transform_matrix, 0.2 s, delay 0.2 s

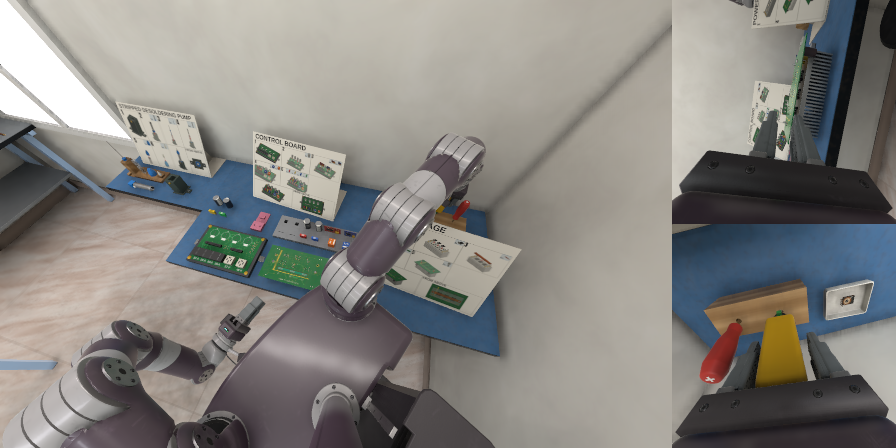R 41 -741 167, 7 -21 -98, 94 33 0, 62. L 296 -22 96, 8 -100 0, 1 0 -100, 22. Base. Head -49 57. Camera -13 -55 855, 36 -40 -84, -75 -66 0
right matrix: -0.325 0.943 0.075 0.041 0.920 0.334 -0.206 -0.741 -0.219 0.002 -0.976 0.167; gripper: 0.062
left matrix: -0.997 0.011 0.079 0.296 -0.079 0.000 -0.997 -0.022 -0.011 -1.000 0.001 0.096; gripper: 0.022
base: 0.000 0.000 0.000
head: -0.851 1.000

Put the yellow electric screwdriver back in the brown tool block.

right matrix: -0.325 0.943 0.076 0.040 0.920 0.334 -0.205 -0.741 -0.219 0.003 -0.976 0.196
left matrix: -0.997 0.010 0.079 0.296 -0.079 -0.001 -0.997 -0.022 -0.010 -1.000 0.002 0.096
